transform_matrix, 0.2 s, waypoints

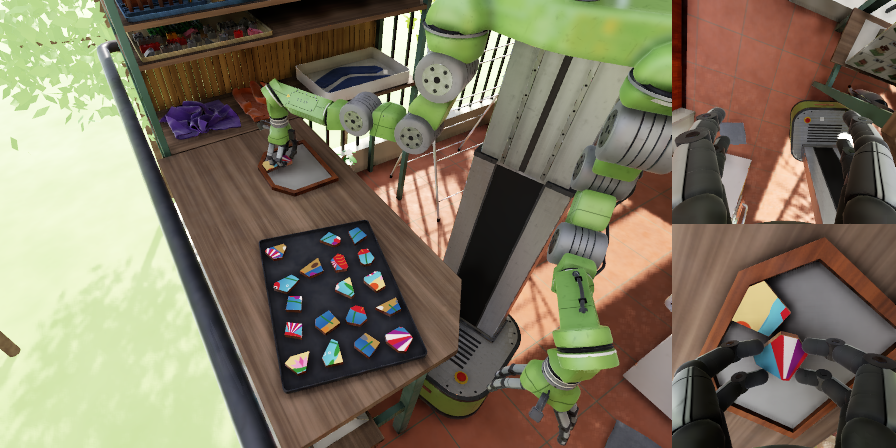R 173 -708 36, 0 1 -100, -95 -32 -1, 37, tips 18 -28 131, 18 26 131, -18 19 131, -18 -25 131. L 396 289 40, 0 0 -100, 0 -100 0, 126, tips 18 74 147, 18 -74 147, -18 -74 147, -18 74 147. Base. Camera 875 202 872, -51 -48 -72, -68 73 -1
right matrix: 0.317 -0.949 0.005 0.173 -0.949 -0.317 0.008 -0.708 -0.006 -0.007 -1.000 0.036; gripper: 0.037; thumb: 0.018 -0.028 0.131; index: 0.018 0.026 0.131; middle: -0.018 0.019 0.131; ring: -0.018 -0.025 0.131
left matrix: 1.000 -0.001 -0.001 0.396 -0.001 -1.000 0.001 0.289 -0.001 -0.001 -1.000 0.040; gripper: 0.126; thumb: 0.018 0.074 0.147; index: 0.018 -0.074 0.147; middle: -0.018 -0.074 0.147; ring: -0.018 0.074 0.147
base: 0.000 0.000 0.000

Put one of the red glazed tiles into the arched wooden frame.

right matrix: 0.414 -0.910 0.006 0.161 -0.910 -0.414 0.002 -0.728 0.001 -0.006 -1.000 0.031; gripper: 0.023; thumb: 0.018 -0.020 0.127; index: 0.018 0.016 0.127; middle: -0.018 0.009 0.126; ring: -0.018 -0.017 0.128
left matrix: 1.000 -0.001 -0.001 0.396 -0.001 -1.000 0.000 0.290 -0.001 0.000 -1.000 0.039
